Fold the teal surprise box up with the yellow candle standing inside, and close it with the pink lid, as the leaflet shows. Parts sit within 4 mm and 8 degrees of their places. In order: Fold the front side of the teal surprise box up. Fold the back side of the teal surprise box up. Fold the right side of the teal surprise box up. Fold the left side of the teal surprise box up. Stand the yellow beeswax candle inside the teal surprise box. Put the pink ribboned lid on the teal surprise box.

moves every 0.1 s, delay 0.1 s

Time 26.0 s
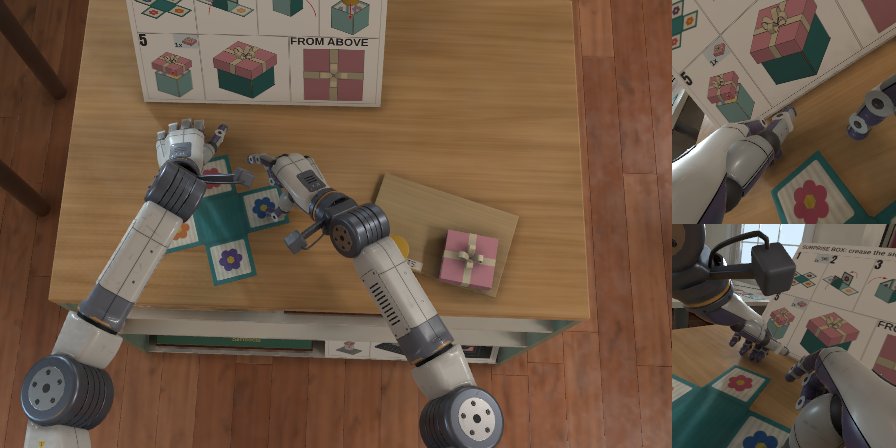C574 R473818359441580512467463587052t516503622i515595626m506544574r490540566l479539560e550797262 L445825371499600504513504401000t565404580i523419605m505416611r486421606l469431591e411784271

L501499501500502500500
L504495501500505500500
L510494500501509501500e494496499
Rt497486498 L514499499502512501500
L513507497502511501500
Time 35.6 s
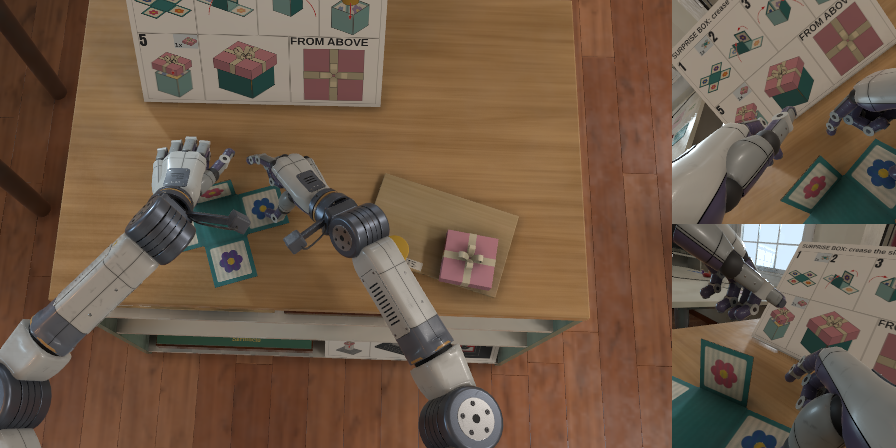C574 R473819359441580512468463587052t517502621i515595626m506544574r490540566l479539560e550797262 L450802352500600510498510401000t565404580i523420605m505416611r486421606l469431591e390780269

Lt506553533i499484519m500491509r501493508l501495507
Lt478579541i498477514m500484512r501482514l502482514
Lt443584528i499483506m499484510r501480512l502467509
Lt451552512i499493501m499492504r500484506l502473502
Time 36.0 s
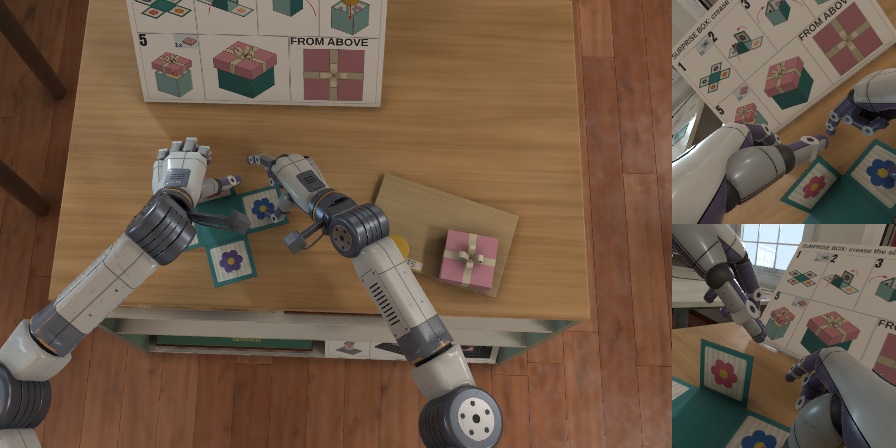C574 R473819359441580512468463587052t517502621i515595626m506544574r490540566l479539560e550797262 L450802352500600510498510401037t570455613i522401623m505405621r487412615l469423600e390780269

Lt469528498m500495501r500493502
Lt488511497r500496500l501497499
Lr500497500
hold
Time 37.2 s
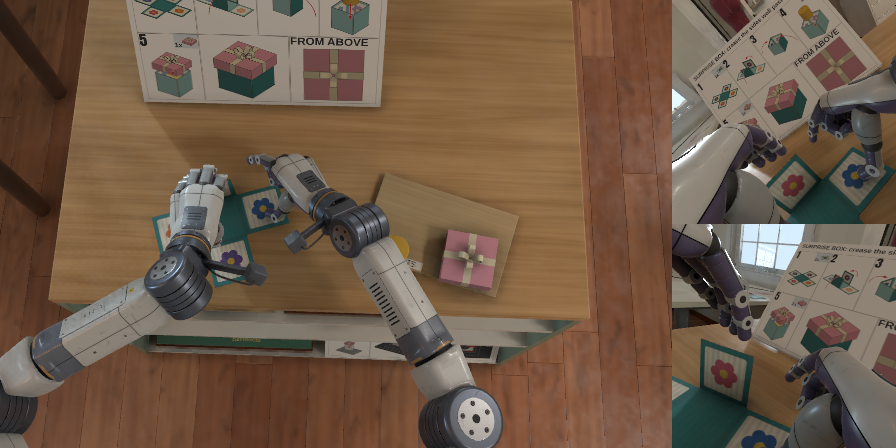C574 R473819359441580512468463587052t517502621i515595626m506544574r490540566l479539560e550797262 L459803342503594533495533406081t515500625i521405626m504403626r487404621l472402606e384785267

L521514473518503498500t500493501i500503500m500501500
L521515473518503498500t500502500i500499500
L519516474518503497500
L517518478514503498500
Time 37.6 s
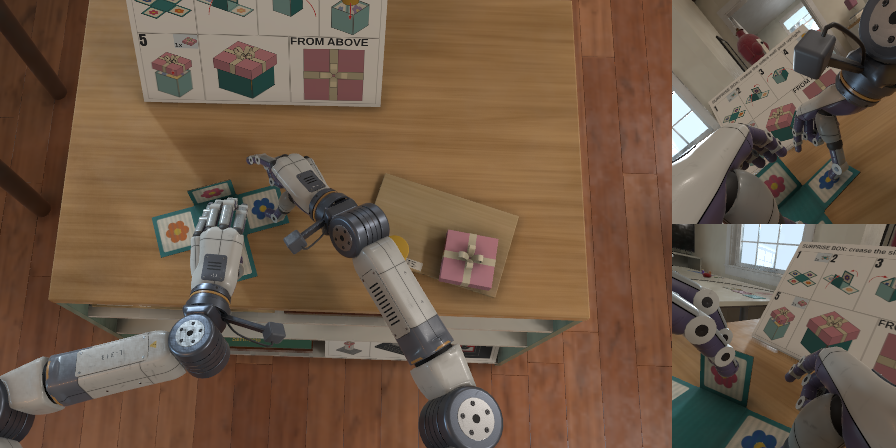C574 R473819359441580512467463587052t517502621i515595626m506544574r490540566l479539560e550797262 L467807332507584554493555417078t515498625i521405626m504404626r487404621l472403606e381793265

L515521484509502499500
L509518494504501499500
L503514502
L498512506
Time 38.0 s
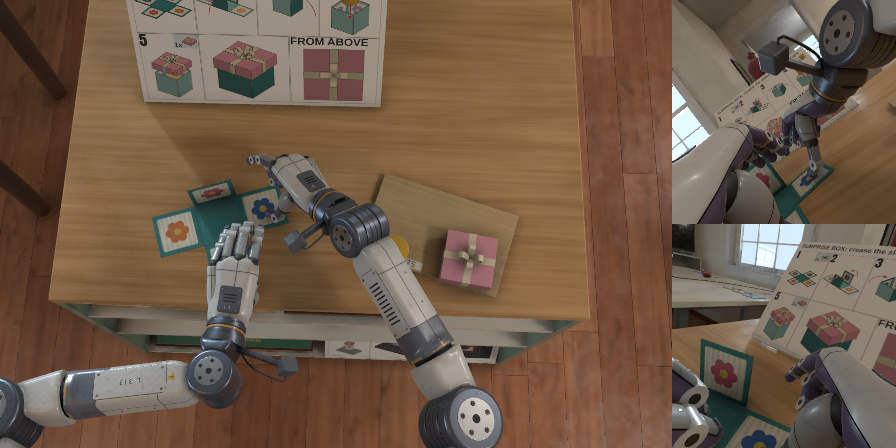C574 R473819359441580512468463587052t517502621i515595626m506544574r490540566l479539560e550797262 L472812327510576564492565424082t515501625i521404626m504404626r487404621l472404606e382800264

L498513506e499502499
L499510506e499499500
L498506507
L498506509
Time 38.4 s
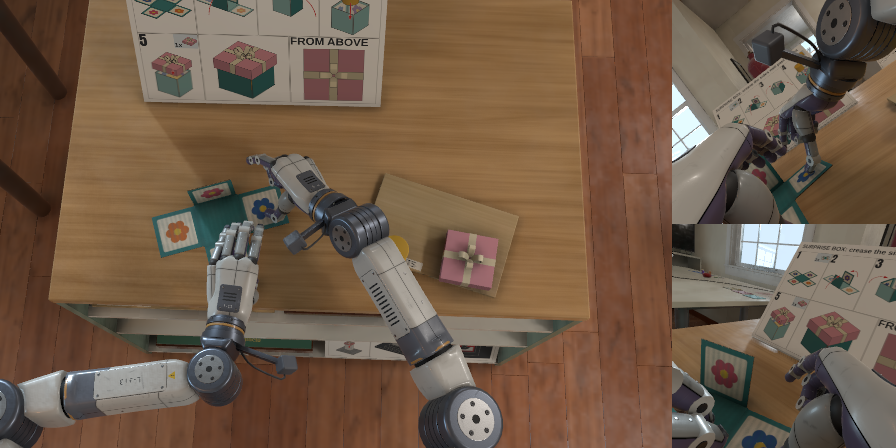C574 R473819359441580512467463587052t517502621i515595626m506544574r490540566l479539560e550797262 L471815328511576564492564424081t515500625i521404626m504404626r487404621l472404606e382801263

R496522500 L497506510
L498504510t499502499
L498503509
L498501508
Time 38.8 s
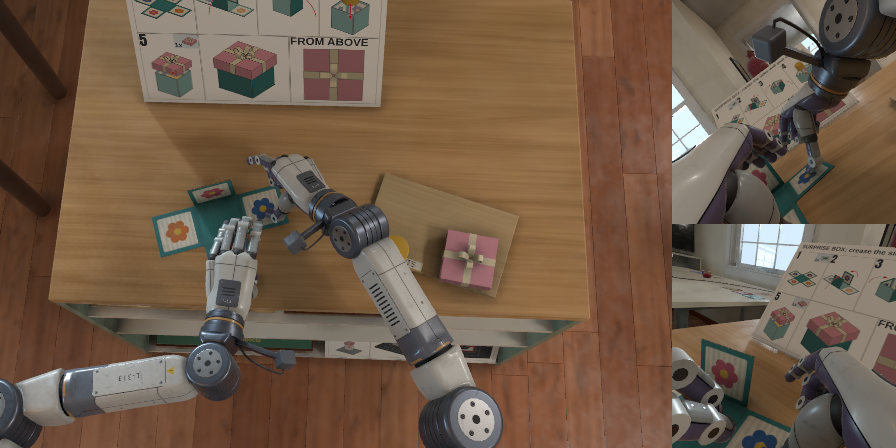C574 R473819359441580512468463587052t517502621i515595626m506544574r490540566l479539560e550797262 L471814330511577563492564424083t517503624i521404626m504404626r487404621l472404606e382801264

L498499507t497499500
L498495506
L498492506t497496501
L498489506t496495501
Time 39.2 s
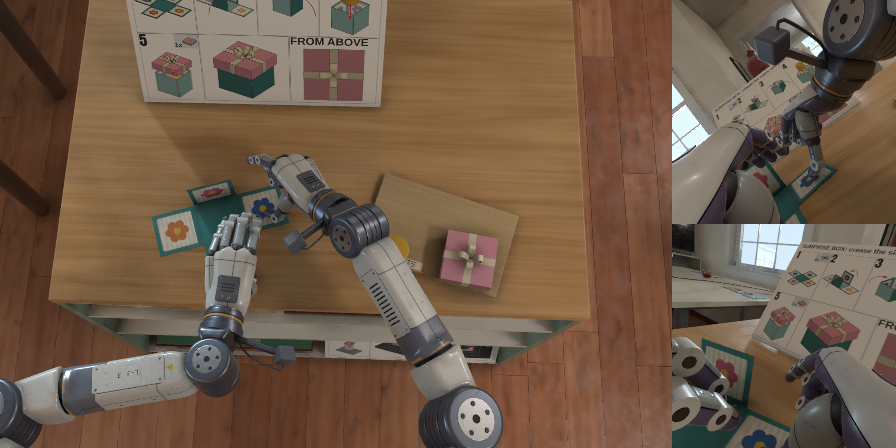C574 R473819359441580512468463587052t517502621i515595626m506544574r490540566l479539560e550797262 L471813331511577563493564423087t517506624i521404626m504404626r487404621l472404606e382800264

Rt494486499 L498487508t496493501
L497486509t496492501
L496487511t496491501
L496488513t496490501
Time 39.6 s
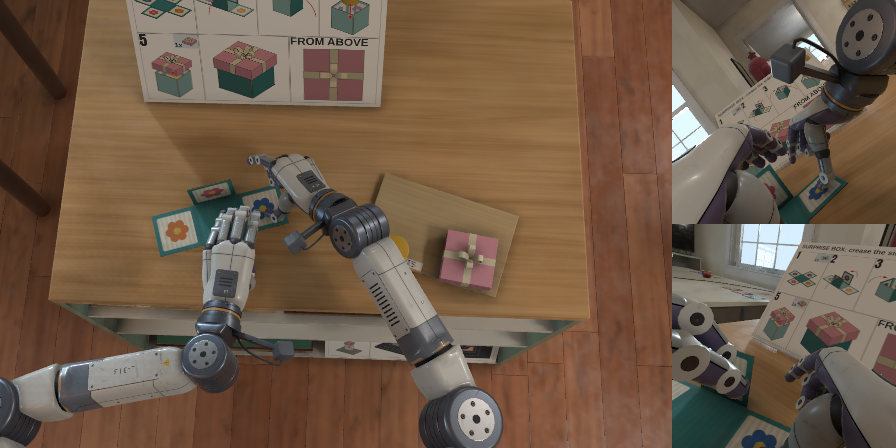C574 R473819359441580512468463587052t517503622i515595626m506544574r490540566l479539560e550797262 L471807332511577563493564424087t516506624i521404626m504404626r487404621l472404606e382798264

L496489513t496490501e498489502
L498492506t496489501
L499498496t496489501
L499510486501499502500
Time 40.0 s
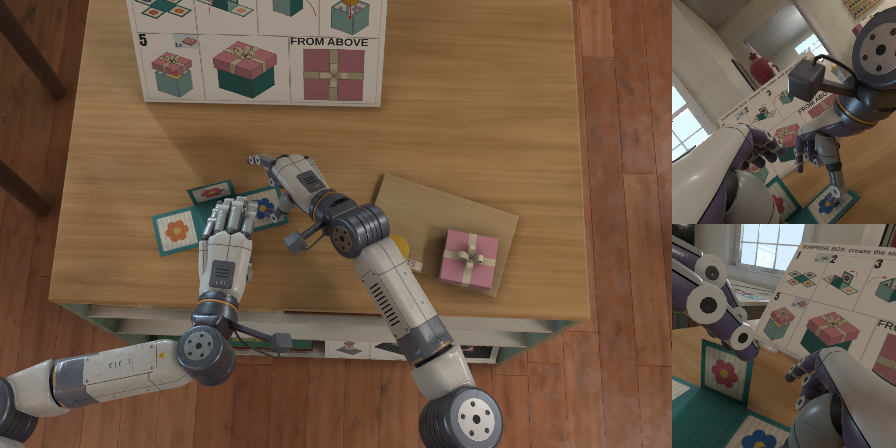C574 R473819359441580512468463587052t518503622i515595626m506544574r490540566l479539560e550797261 L470802333511577563493564423080t514499624i521404626m504404626r487404621l472404606e382794265

L497522481t501500500
L495531483500499502500t503505500
L494531490500499502500t503506500e495512495
L496521496t502505500
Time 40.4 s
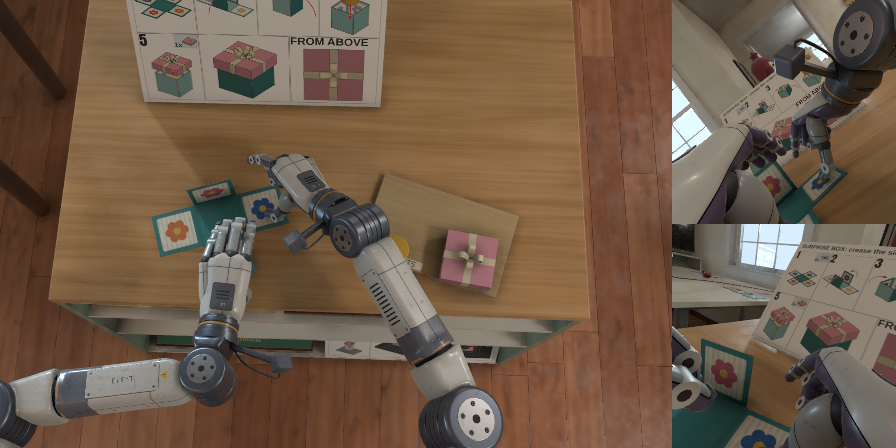C574 R473819359441580512468463587052t518503622i515595626m506544574r490540566l479539560e550797262 L469810327508576564492565424079t514498625i521404626m504404626r487404621l472404606e380798264

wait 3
Rt493486498
hold
hold
L500502503
hold
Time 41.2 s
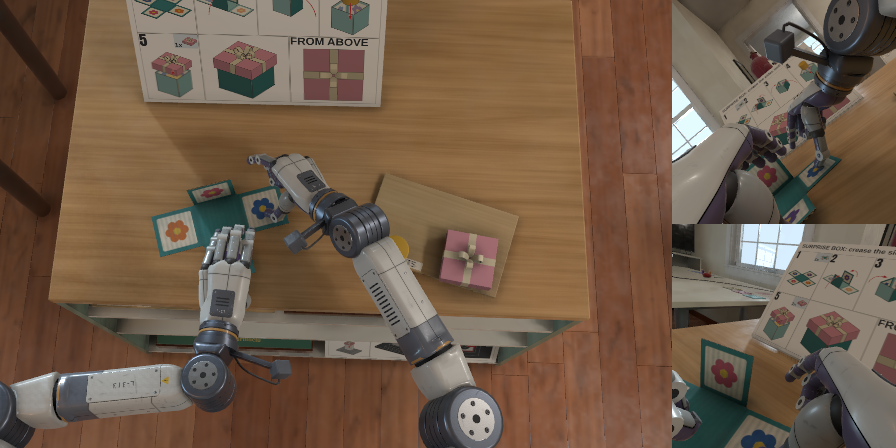C574 R473819359441580512468463587052t518503622i515595626m506544574r490540566l479539560e550797262 L468813326507576564492565424083t515502625i521404626m504404626r487404621l472404606e380799263

hold
L499502503
hold
L499503504
L496505509499500500500
L492506514
L491503517
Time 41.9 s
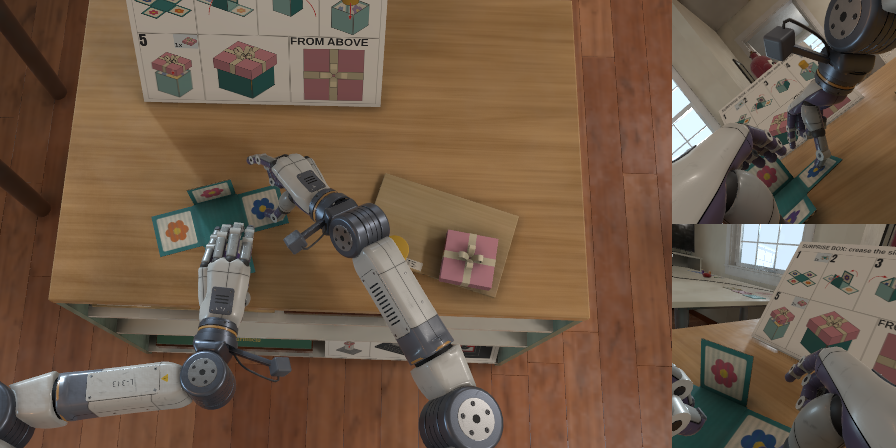C574 R473819359441580512468463587052t518503622i515595626m506544574r490540566l479539560e550797262 L467814327507577564492564424083t515502625i521404626m504404626r487404621l472404606e379799263

L493496517501501500500
L495487517502501499500
L493481516503502499500
L492479517503502499500e492487500
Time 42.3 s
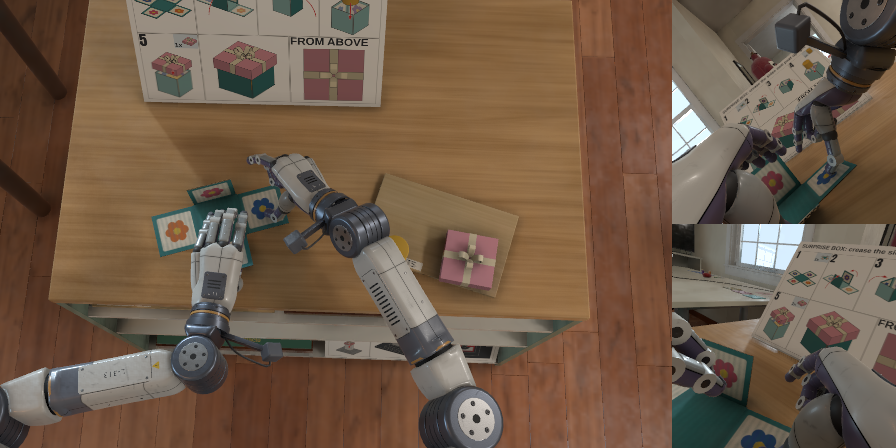C574 R473819359441580512468463587052t518503622i515595626m506544574r490540566l479539560e550797262 L465810333508575565491566425083t515502625i521404626m504404626r487404621l472404606e378798263

L491481519504502500500e492486500
L491484523504502500500
L490490525503502499500t499499500
L488495528502502499500
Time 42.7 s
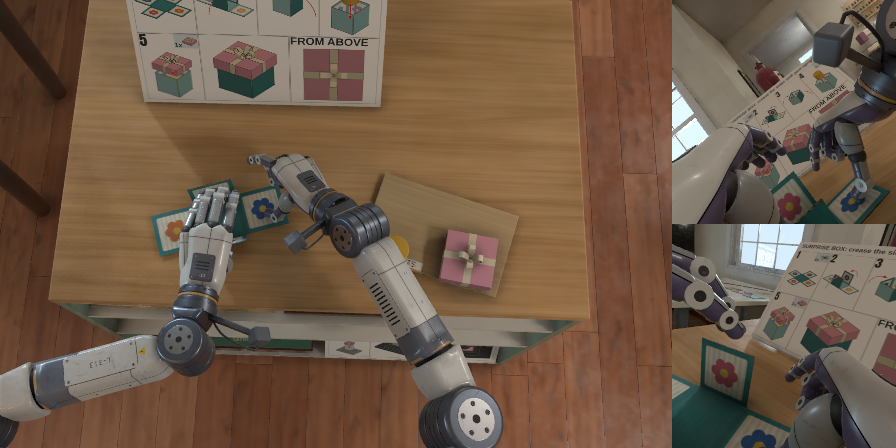C574 R473819359441580512468463587052t518503622i515595626m506544574r490540566l479539560e550797262 L462803339510572569489569429083t516502625i521404626m504404626r487404621l472404606e375794263

L488499529
L490505528t499499500
L492510528t499499499
L493515526e503501501
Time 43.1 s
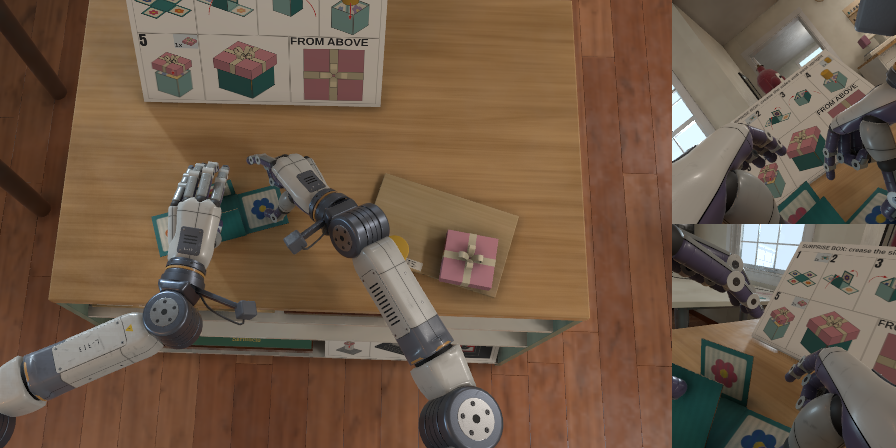C574 R473819359441580512468463587052t518503622i515595626m506544574r490540566l479539560e550797262 L458802349511571569489570430083t515502625i521404626m504404626r487404621l472404606e374793262

L493517524e504503501
L494518518
L496518514
L498515510
